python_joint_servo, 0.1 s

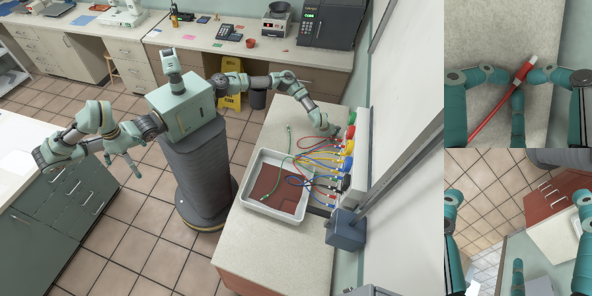R joints 164 69 -107 122 -110 163 115, 218 -344 441, 0 0 -100, 57 82 0, 142, tips 0 -82 147, 71 41 147, -71 41 147. L joints 70 67 -94 73 71 -74 -67, 511 663 8, 21 53 -82, 31 76 57, 26, tips 0 21 132, 18 -10 132, -18 -10 132. Torso joints 429. Base. Camera 852 -349 1132, -51 33 -79, 63 77 -8
right.servo_j([2.867, 1.196, -1.875, 2.128, -1.921, 2.842, 2.005])
right.gripper.move(0.142)
right.move_thumb(0.000, -0.082, 0.147)
right.move_index(0.071, 0.041, 0.147)
right.move_middle(-0.071, 0.041, 0.147)
left.servo_j([1.225, 1.163, -1.636, 1.280, 1.236, -1.293, -1.168])
left.gripper.move(0.026)
left.move_thumb(0.000, 0.021, 0.132)
left.move_index(0.018, -0.010, 0.132)
left.move_middle(-0.018, -0.010, 0.132)
torso.move(0.429)
base.move(0.000, 0.000, 0.000)

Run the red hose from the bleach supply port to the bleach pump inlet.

right.servo_j([2.868, 1.196, -1.875, 2.129, -1.920, 2.843, 2.005])
left.servo_j([1.226, 1.165, -1.635, 1.284, 1.234, -1.294, -1.165])
left.move_thumb(0.000, 0.022, 0.133)
left.move_index(0.018, -0.011, 0.133)
left.move_middle(-0.018, -0.011, 0.132)
